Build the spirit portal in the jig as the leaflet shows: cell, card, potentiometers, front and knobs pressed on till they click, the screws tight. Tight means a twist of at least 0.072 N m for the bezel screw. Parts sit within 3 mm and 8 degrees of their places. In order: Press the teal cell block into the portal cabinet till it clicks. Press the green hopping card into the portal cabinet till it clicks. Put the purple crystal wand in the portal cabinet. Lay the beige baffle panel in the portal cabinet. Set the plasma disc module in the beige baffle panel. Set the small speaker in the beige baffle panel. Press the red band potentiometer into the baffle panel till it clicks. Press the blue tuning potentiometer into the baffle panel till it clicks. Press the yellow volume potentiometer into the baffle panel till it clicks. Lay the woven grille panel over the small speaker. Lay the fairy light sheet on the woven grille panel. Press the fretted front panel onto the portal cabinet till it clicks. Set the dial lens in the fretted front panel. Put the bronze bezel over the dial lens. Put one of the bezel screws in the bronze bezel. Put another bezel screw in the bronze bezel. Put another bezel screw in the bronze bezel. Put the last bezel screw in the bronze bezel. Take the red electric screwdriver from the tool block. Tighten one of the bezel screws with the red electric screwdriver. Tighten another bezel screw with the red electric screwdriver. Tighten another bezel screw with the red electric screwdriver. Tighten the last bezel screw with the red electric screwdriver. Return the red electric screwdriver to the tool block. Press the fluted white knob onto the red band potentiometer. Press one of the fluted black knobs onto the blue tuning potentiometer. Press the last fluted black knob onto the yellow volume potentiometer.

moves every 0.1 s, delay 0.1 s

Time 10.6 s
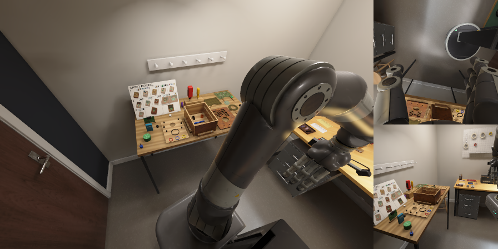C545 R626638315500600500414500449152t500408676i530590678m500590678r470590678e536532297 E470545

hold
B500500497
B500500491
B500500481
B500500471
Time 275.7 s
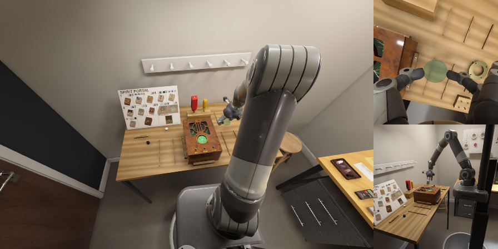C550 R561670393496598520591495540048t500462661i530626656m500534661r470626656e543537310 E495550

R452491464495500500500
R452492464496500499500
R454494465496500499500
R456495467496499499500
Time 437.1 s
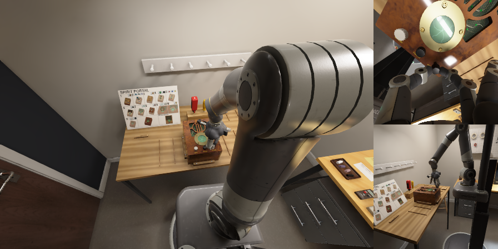C550 R536664346512599494559498581013t500481674i530621661m500517677r470626656e527526280 E495550

hold
hold
hold
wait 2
R500502500
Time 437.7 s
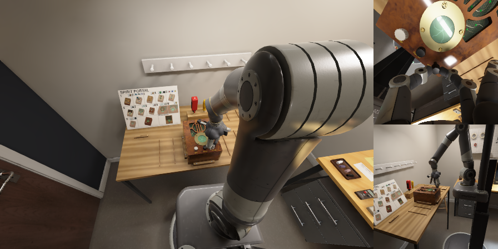C550 R536664346512599494559498581013t500481674i530621661m500517677r470626656e527526280 E495550

R500505501499499499500
R500505501
R500505500
R500504499
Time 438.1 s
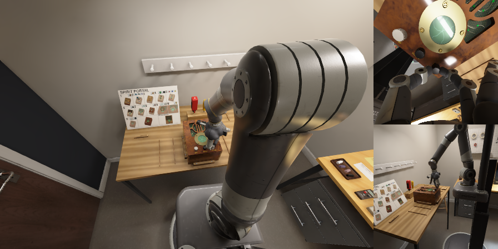C550 R536666347513599493558498581013t500481674i530621661m500517677r470626656e526527282 E495550

R500504499
R500503500
hold
hold
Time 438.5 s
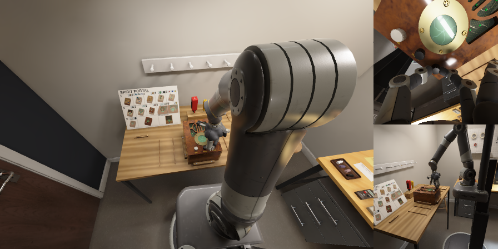C550 R536667346513599493558498581013t500481674i530621661m500517677r470626656e525527283 E495550

R500502500
R500504500
R500504500
R500505500
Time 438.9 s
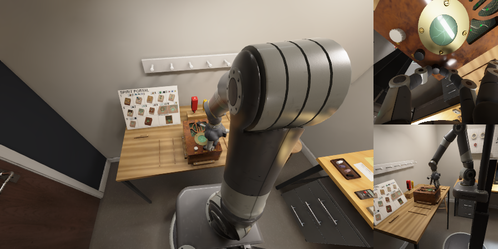C550 R536668346513599493558498581013t500481674i530621661m500517676r470626656e525527284 E495550

R500507500
R500509501
R501510500
R501511500
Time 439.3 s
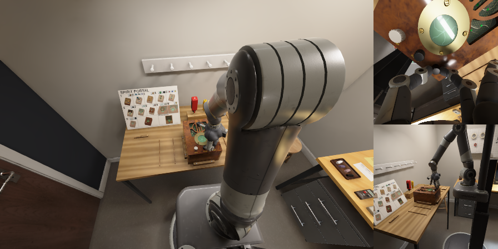C550 R536669347513599493558498581012t500482674i530621661m500518676r470626656e524527285 E495550

hold
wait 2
R501507500
R501503500
R501500500
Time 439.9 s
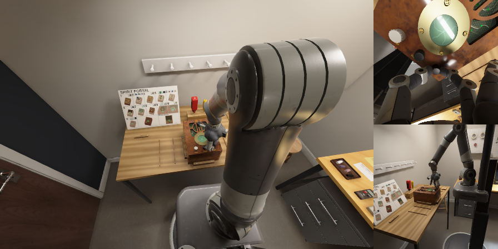C550 R536669347513599493558498581012t500482674i530621661m500517676r470626656e524527285 E495550

R501498500
R500497500
hold
hold
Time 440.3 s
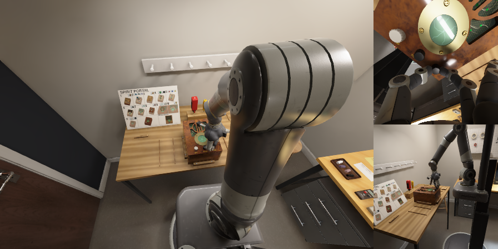C550 R536668346513599493558498581012t500481674i530621661m500517676r470626656e525527284 E495550

hold
hold
R500498500
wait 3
R500500500t500519492i500503497m500470486
Rt500499500i500501500m500499500
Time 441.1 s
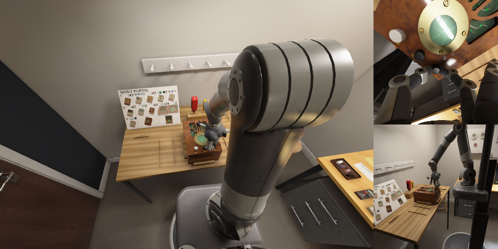C550 R536668346513599493558498581012t500481674i530621661m500517676r470626656e525527284 E495550

R500495500t500499500m500501500
R500487500t500498500m500502500
R500476500t500499499
R500469499t500498500i500501499m500503500
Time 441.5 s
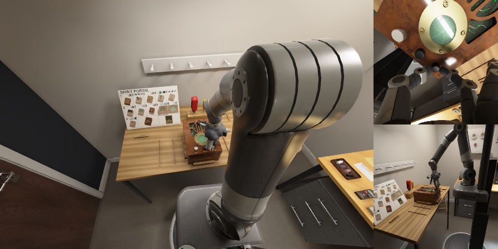C550 R536665347513599493558498581016t500479675i530620661m500519677r470626656e526527282 E495550

R500467499t500497501i500502498m500503501r500499501
R500468500t500497501i500503498m500503501
R500473501t500497501i500503498
R500480500i500502498m500502500
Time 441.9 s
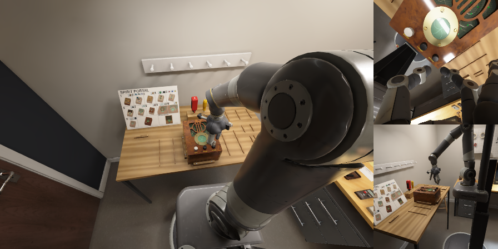C550 R536651346513599494558498581021t500477675i530622659m500522678r470625656e534525271 E495550

R500490500
R500497500i500501499m500501500
Ri500505496
Ri500505496
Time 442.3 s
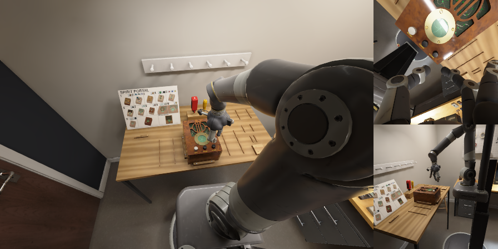C550 R536646346513599493558498581025t500475675i530621661m500523678r470625656e536525268 E495550

Ri500502498
hold
Ri500500499
Ri500503497
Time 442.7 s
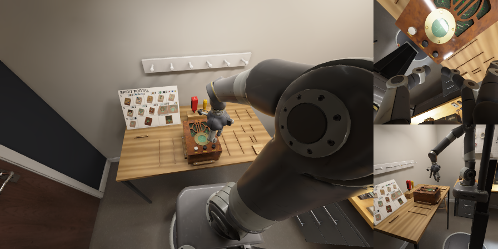C550 R536646346513599493558498581025t500475675i530623659m500523678r470625656e536525268 E495550

hold
hold
hold
hold
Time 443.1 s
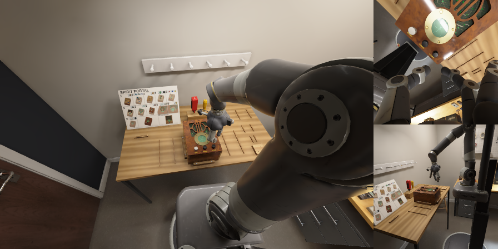C550 R536646346513599493558498581025t500475675i530622659m500523678r470625656e536525268 E495550

hold
hold
hold
hold
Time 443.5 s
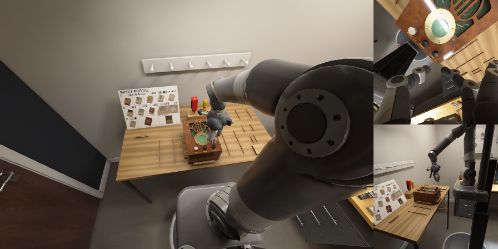C550 R536646346513599493558498581025t500475675i530622659m500523678r470625656e536525268 E495550

done
